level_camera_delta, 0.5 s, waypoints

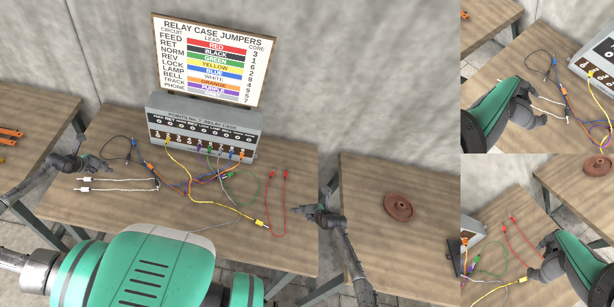R 380 1034 511, -64 67 36, 75 48 45, 28, tips 15 18 124, 15 76 125, 6 44 74, -10 40 66, -22 39 59. L -384 1029 650, 72 68 10, 54 -47 -70, 27, tips 15 -17 125, 15 -76 125, 7 -43 74, -10 -40 66, -21 -39 59. Base. Camera 2055, 8 80 59, 99 -11 0

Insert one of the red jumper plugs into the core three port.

R496499503500500499499t500499500i500500500m500500501r500499499l501500499 L496503503500500499501t500500500i499500501m500500500r500500500l501500499 B554621501
